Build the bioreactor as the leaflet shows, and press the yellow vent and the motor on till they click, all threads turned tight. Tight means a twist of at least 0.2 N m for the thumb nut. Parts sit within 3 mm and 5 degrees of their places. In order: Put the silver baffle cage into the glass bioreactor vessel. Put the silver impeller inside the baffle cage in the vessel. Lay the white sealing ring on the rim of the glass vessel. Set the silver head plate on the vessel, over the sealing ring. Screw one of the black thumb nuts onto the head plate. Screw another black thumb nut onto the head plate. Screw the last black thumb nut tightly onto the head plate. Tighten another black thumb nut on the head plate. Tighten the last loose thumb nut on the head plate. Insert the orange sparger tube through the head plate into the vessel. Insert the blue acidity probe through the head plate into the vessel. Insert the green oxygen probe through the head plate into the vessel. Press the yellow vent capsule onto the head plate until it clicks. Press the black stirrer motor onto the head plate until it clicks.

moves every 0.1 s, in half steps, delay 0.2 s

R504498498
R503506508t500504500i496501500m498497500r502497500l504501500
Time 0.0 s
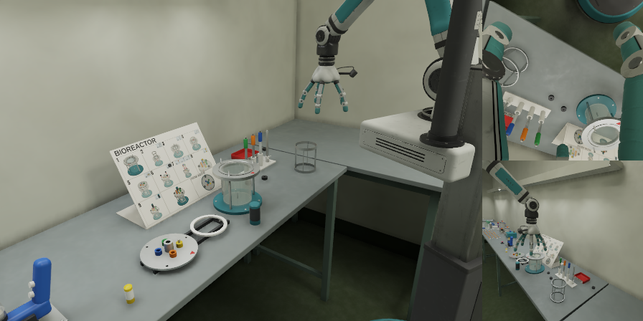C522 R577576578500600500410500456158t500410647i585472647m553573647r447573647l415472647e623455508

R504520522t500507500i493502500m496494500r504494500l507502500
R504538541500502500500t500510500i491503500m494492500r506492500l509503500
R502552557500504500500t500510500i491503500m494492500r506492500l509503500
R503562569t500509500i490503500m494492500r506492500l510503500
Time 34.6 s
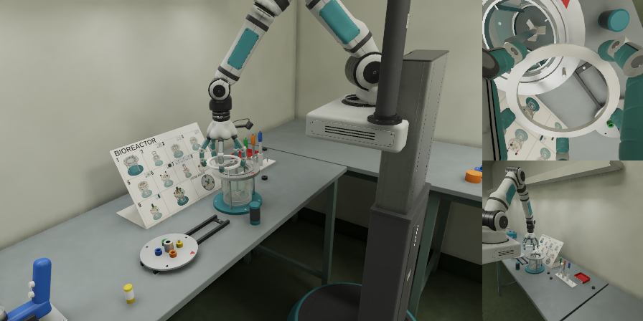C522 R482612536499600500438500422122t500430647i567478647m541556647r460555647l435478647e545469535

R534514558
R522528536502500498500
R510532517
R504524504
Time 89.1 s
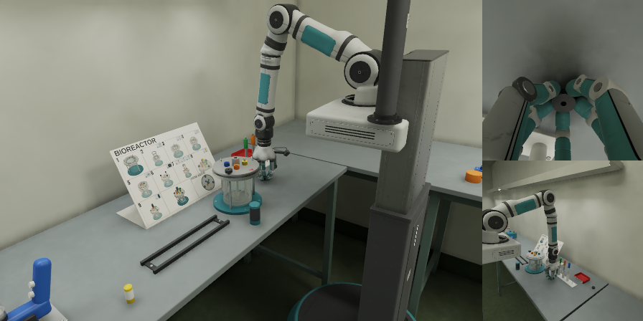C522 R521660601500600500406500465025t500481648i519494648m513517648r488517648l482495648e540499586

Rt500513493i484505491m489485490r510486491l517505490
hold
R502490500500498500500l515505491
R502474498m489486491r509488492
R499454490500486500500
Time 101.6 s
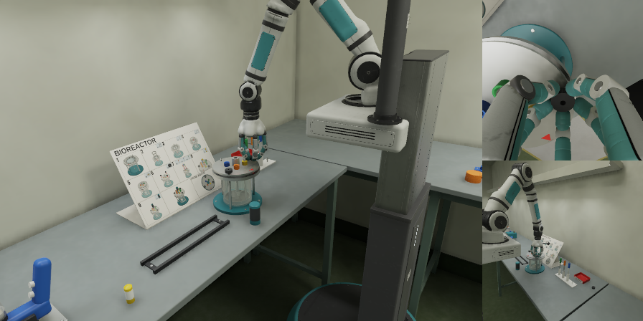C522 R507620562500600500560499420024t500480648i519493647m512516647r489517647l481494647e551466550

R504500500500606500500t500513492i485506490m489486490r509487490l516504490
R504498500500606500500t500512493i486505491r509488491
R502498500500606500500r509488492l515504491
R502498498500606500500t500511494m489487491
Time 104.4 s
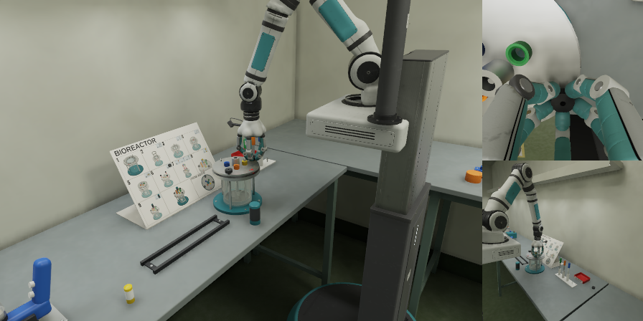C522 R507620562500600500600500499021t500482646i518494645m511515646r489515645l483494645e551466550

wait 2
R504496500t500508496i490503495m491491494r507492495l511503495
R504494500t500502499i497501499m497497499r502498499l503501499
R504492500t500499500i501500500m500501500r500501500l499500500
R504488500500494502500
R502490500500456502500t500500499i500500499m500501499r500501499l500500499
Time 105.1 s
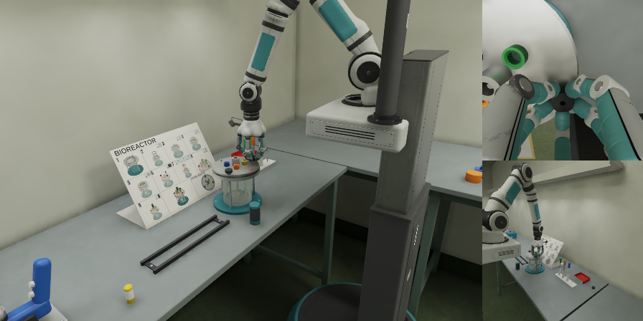C522 R507620562501600500600499495022t500481646i518494646m511515646r489515646l482494646e551466549

R502494500500416500500t500500499i500500499m501501499r499501499l500500499
R502498500500398500500t500497500i503499500m502502500r498502500l497499500
R502498500500394500500i503499500m502502500l497499500
R504498500500394500500i502499500m502502500
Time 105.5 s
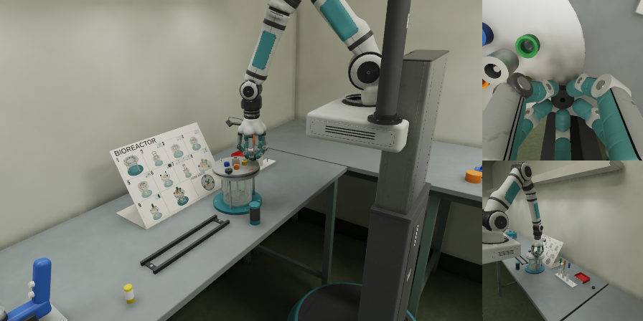C522 R507619562500600500596500527025t500479646i520494646m512517646r488517645l481494646e552466549

R502498500500394500500t500499500i501499500r499501501l498500500
R502498500500394502500t500499500i501499501r499501501
R502498502500394502500m500501501r499501501l499500501
R504498502500394500500i501500501
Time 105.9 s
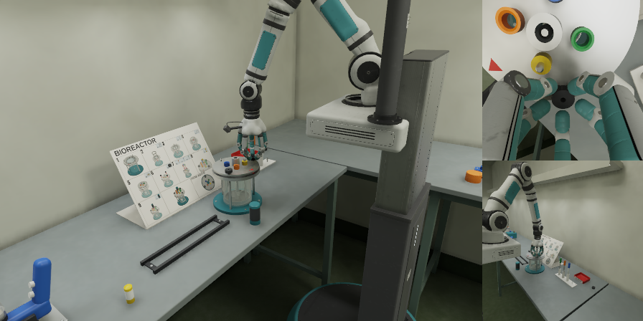C522 R507619562500600500549500587031t500476647i522493646m514519646r486518646l478493646e552466549

R504498500500394500500r500501500
R502500500500394500500
R502498500500394500500r500501500
R504498500500394500500
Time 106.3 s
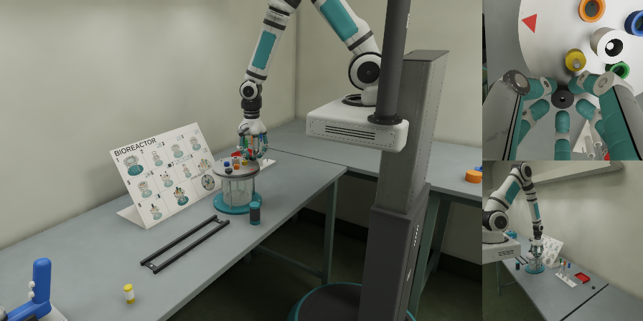C522 R507619562500600500462500593033t500476647i523492647m514520647r486519646l477493647e552466549

R504498500500394500500
R504498500500394500500
R502498500500394500500
R502498500500394500500
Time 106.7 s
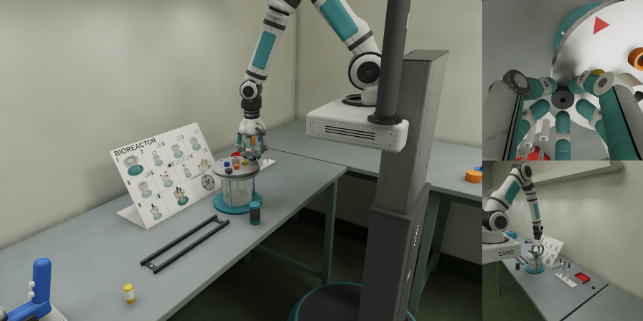C522 R507619562500600500412500547033t500476647i523492647m514520647r486520646l477493647e552465549

R502498500500394500500
R502498500500394500500
R504498500500394500500
R504500500500394500500
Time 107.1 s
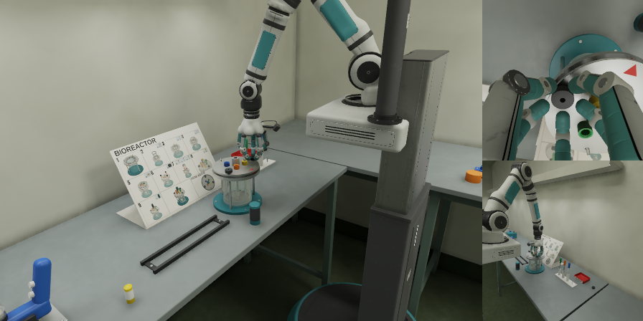C522 R507619562500600500405500470033t500476647i523492647m514520647r486520647l477493647e552466549

R502498500500394500500
R502498500500394502500
R502498500500394502500
R504498500500394500500
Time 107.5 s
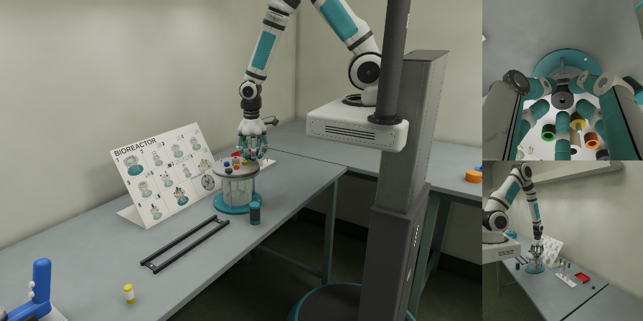C522 R507619562501600500455500411033t500476647i523492647m514520647r486520647l477493647e552466549

R504498500500394500500
R502498500500396500500
R502498500500396500500
R504498500500394502500
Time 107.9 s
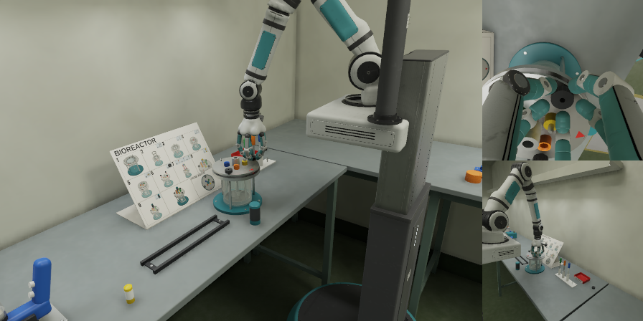C522 R507619562500600500532500405033t500476647i523492647m514520647r486520647l477493647e552466549

R504498500500420502500
R504498500500464500500
hold
hold
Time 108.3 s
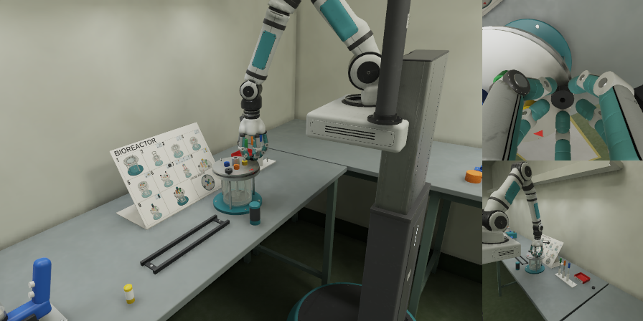C522 R507619562500600500586500449033t500476647i523492647m514520647r486520647l477493647e552465549

R502500500t500502500i498501500m498498500r501498500l502501500
R502502502t500505500i495502500m497495500r503496500l505502500
R502504502m497495500
R502504500500508502500t500505500i495502500m497495500r503496500l505501500
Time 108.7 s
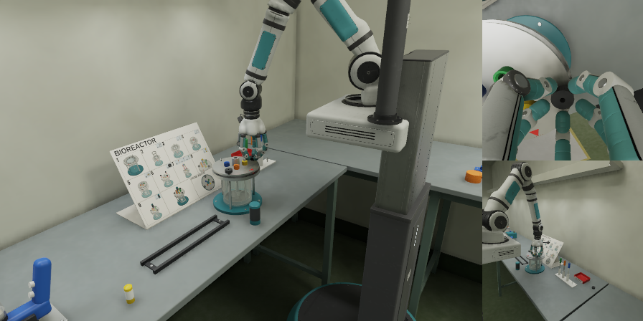C522 R507619562500600500588500452031t500477647i523493647m513519647r486519647l478493647e552466549

R502502500500544502500t500505500i495502500m499499500r500499500
R504500500500584500500t500502499i497501498m497496497r502497498l503501498
R504500500500602500500t500506497i491503495m492491494r505492495l510503495
R502500500500606500500t500510494i485505491m489486490r509486491l516504491
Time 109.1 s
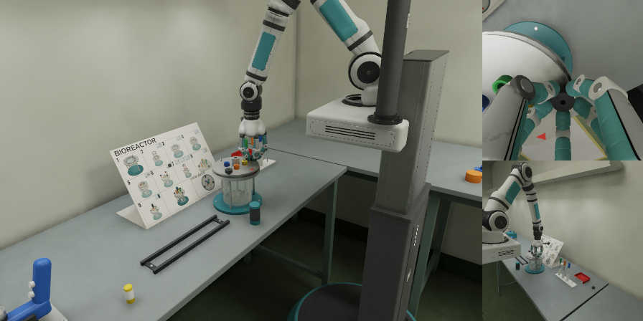C522 R507620562500600500568500427024t500481647i518494648m512516648r488517647l481494647e552466550

R502498500500606500500t500512493i484505490m488485490r510485491l517505490
R502498500500606500500
R502498500500606500500t500511494r509487492
R502498500500608500500
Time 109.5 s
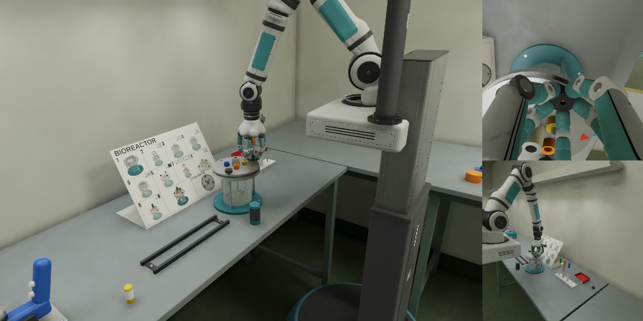C522 R507620562500600500496500400021t500482646i518494646m512515647r489515646l483495646e551466549

R502498500500608500500m487487490
R502498500500606500500
R502498500500606500500
R502498500500606500500
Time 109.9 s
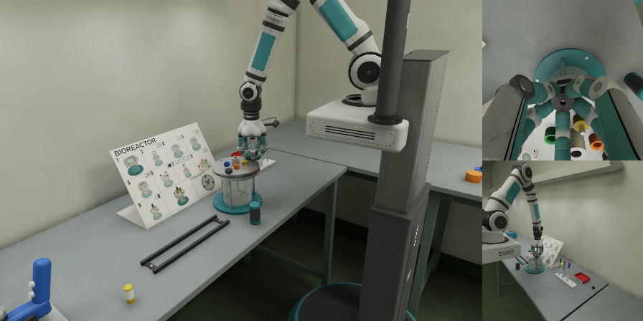C522 R507620562500600500433500426021t500482646i518494646m512515647r489515646l483495646e551466549

R502498500500606500500
R502498500500606500500
R502498500500606500500
R502498500500606500500
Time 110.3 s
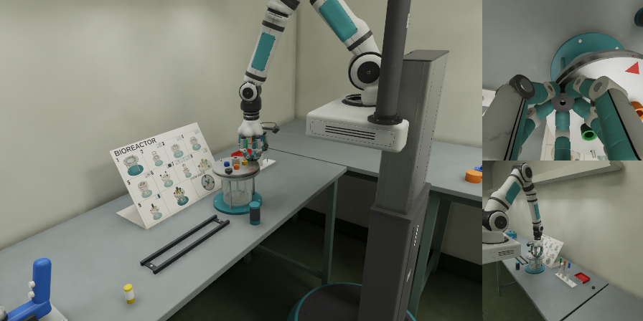C522 R507620562501600500400501506021t500482646i518494646m512515647r489515646l483495646e551466550

R502498500500606502500
R502498500500606502500i485506491r510488492l516504491
R502498502500606500500
R502498502500606500500
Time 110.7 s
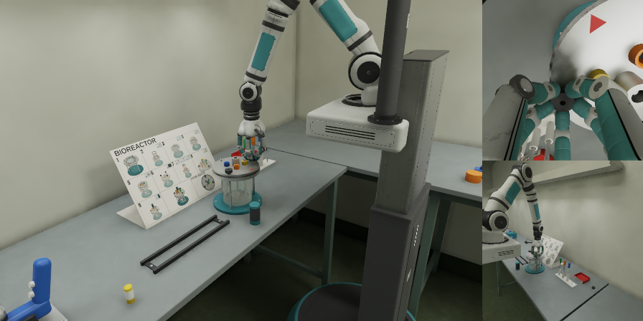C522 R507620562500600500427500568021t500482646i517494646m511515647r489515646l483495646e551466550

R502498500500608500500
R502498500500608500500
R502498500500606500500
R502498500500606500500
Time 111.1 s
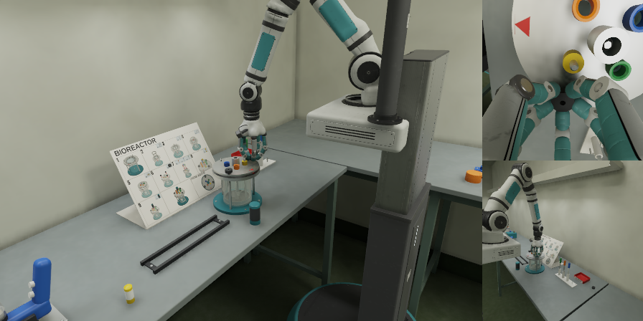C522 R507620562500600500508500600021t500482646i518495646m511515647r489515646l483494646e551466550

R502498502500606500500i484504492r511488492l515506491
R504498502500606500500
R504498500500606502500
R504498500502606500500
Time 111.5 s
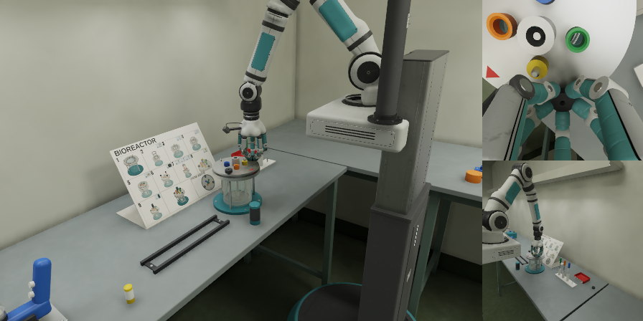C522 R507620562500600499570500572021t500482646i517495646m511515647r489516646l482494646e551466550

R504498500500606500500
R504500500500578500500
R504498500500536500500
hold
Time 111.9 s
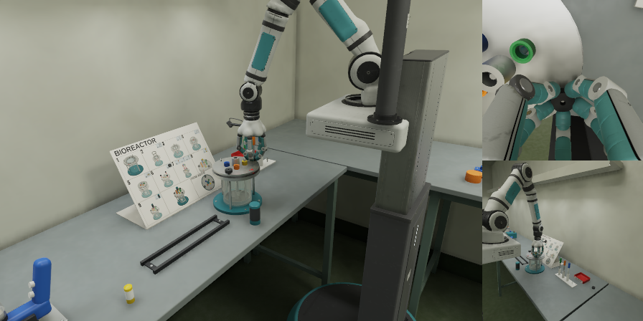C522 R507620562500600500600500498021t500482646i517494646m511515647r489516646l482495646e551466550

Ri485506491r510487491l516504491
hold
hold
hold
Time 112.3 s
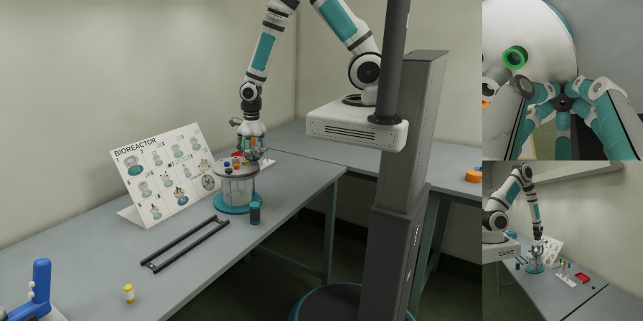C522 R507620562500600500600500495021t500482646i517494646m511515647r489516646l482495646e551466550

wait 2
Rt500508496i489504494m491491494r507491494l511503494
R506496501t500502499i497501499m497497499r502497499l503501499
R506492501t500499500i501500500m500501500r500501500l499500500
R504490500500494500500r500501500
R504492500500458500500t500500499m500501499r500501499l500500499
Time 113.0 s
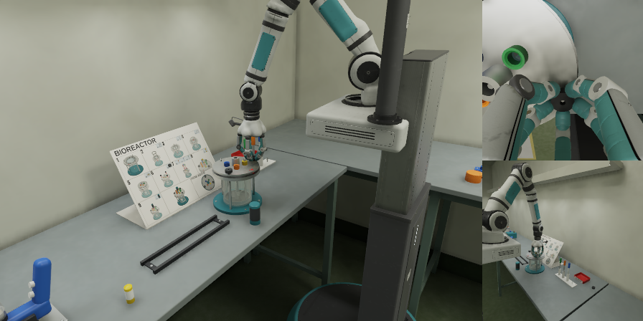C522 R507620562500600500600500495022t500481647i518494647m512515647r489516646l482494647e551466550

R504494500500420502500t500500499i500500499m501501499r499501499l500500499
R504498500500402502500t500497500i503499500m502503500r498503500l497499500
R502498500500396500500t500496499i504498499m503503500l496499499
R502500500500394500500t500497500i503498500l497499500
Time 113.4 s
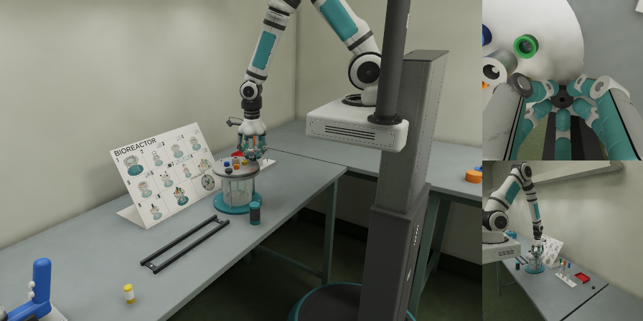C522 R507619562500600500597500525025t500479646i520494647m512516646r488517646l480494647e552465549

R502498500500394500500t500499500i502499500m501502500r499501500
R504498500500394500500
R502498500500394500500
R502498500500394500500l499500500
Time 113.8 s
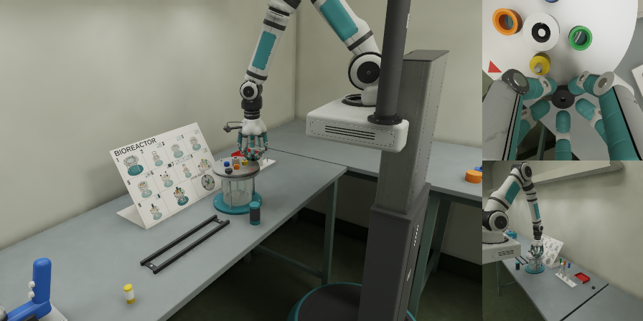C522 R507619562500600500542500591032t500476646i523493646m515519646r486520646l477493646e552466549

R502498500500394500500
R502498500500394502500r499500500
R504498500500394500500
R504498500500394500500
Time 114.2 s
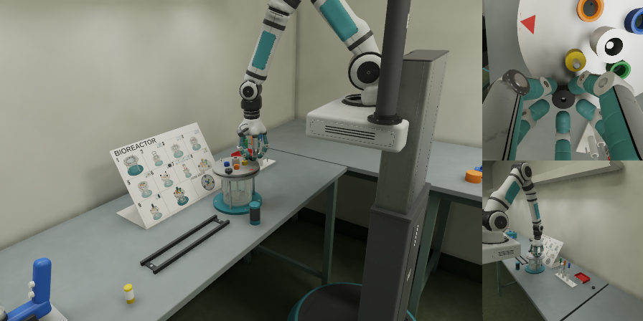C522 R507619562500600500474500597033t500476646i523493647m515520647r486520646l477493646e552466549

R502498500500394500500
R502498500500394500500
R502498500500394500500
R504500500500394500500
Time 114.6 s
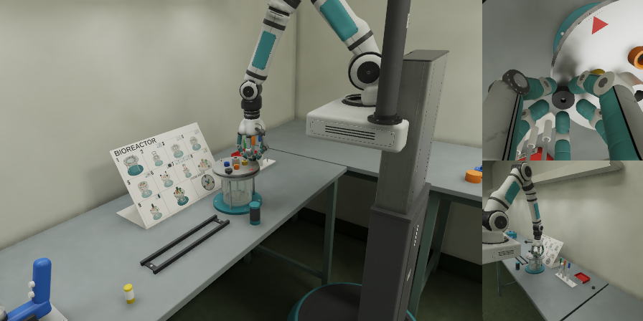C522 R507619562500600500409500541033t500476646i523493647m515520647r485520646l476493646e552466549

R504500500500394500500
R502498500500394500500
R502498500500394500500
R502498500500394500500
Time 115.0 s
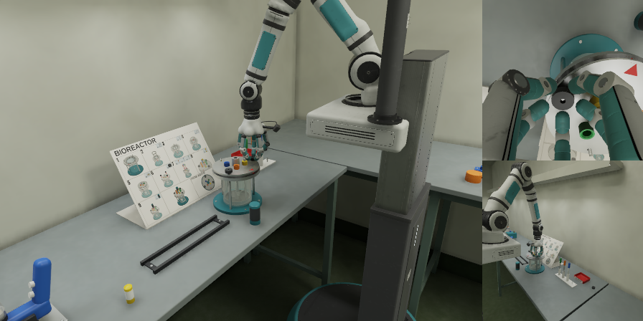C522 R507619562500600500404500473033t500476646i523493647m514520646r485520646l476493646e552466549

R504498500500396500500
R504498500500396500500
R504498500500394500500
R502498500500394500500
